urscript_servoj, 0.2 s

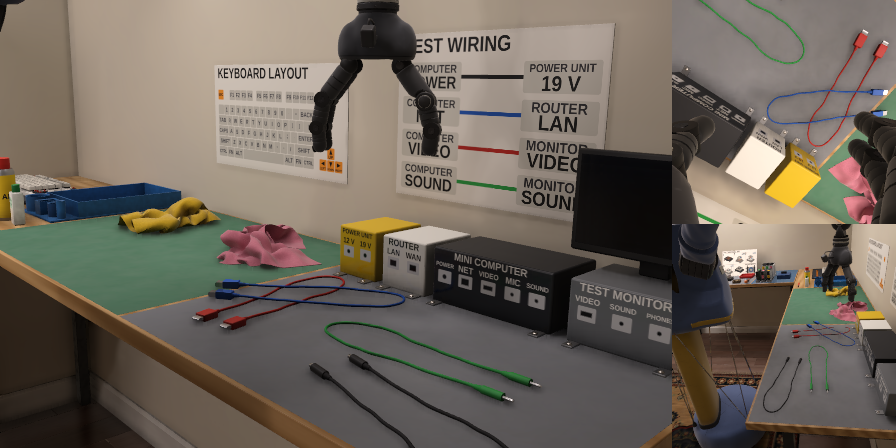R joints -23 132 22 119 -64 29 42, 620 -449 262, 0 0 -100, -18 98 0, 137, tips 0 -81 177, 15 79 179, -15 79 179. Torso joints 655. Base. Camera -323 -850 345, 88 43 -20, 44 -90 1
servoj([-0.3990, 2.3000, 0.3847, 2.0818, -1.1116, 0.5061, 0.7403])
rq_move(26)
set_thumb([0.000, -0.081, 0.177])
set_index([0.015, 0.079, 0.179])
set_middle([-0.015, 0.079, 0.179])
set_torso([0.655])
set_base([0.000, 0.000, 0.0000])

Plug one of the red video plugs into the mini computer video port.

servoj([-0.4044, 2.3071, 0.3708, 2.1396, -1.0692, 0.4656, 0.5031])
rq_move(52)
set_thumb([0.000, -0.074, 0.176])
set_index([0.015, 0.068, 0.178])
set_middle([-0.015, 0.068, 0.178])
set_base([0.000, 0.000, 0.0001])
